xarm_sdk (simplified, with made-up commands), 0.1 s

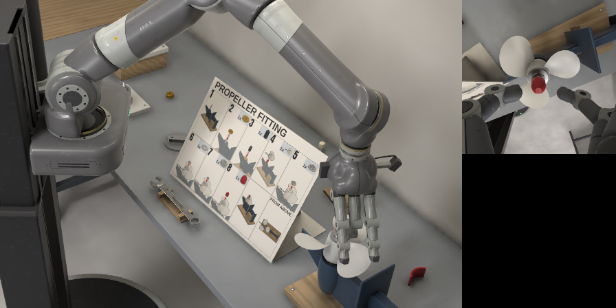R 642 -269 260, 2 -1 -100, 9 -100 1, 52, tips 0 -37 162, 30 124 157, 0 38 167, -30 123 158. Base. Camera 318 -1370 1308, 6 78 -62, 100 -3 5
arm.set_servo_cartesian([642.4, -269.2, 260.3, 179.4, -1.1, 5.3])
arm.set_gripper_position(290)
arm.move_thumb(0.0, -37.3, 162.3)
arm.move_index(30.3, 124.3, 157.2)
arm.move_middle(0.0, 38.0, 167.1)
arm.move_ring(-30.3, 123.4, 157.9)
base.move(0.0, 0.0, 0.0)

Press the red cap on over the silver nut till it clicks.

arm.set_servo_cartesian([641.1, -268.3, 291.2, 178.7, -3.3, 3.9])
arm.set_gripper_position(340)
arm.move_thumb(0.0, -42.6, 168.0)
arm.move_index(30.3, 124.1, 157.2)
arm.move_middle(0.0, 41.8, 170.5)
arm.move_ring(-30.3, 124.5, 156.9)
base.move(-0.2, 0.0, 0.0)
